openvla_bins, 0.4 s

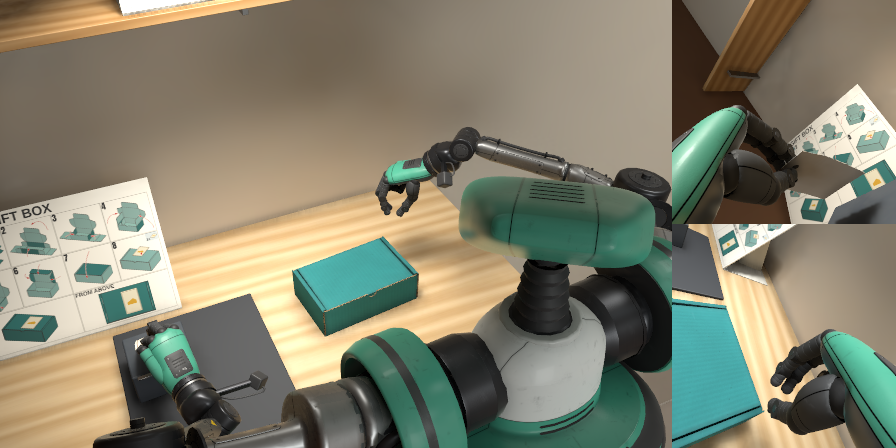R 127 -32 1442, -13 75 65, -95 -28 13, 11, tips 15 34 125, 23 59 125, 7 59 125, -10 41 66, -22 39 59. L -313 204 1171, -56 -3 83, 28 93 22, 0, tips 15 -41 124, 23 -52 125, 7 -52 125, -10 -43 56, -22 -42 51. Base. Camera 1912, -4 -79 -61

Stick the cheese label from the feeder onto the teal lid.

128 128 128 128 128 128 27 128 128 128 128 128 128 128 128 128 128 128 128 128 128 128 128 128 128 128 128 128 0 128 128 128 128 128 128 128 128 128 128 128 128 128 128 128 128 128 128
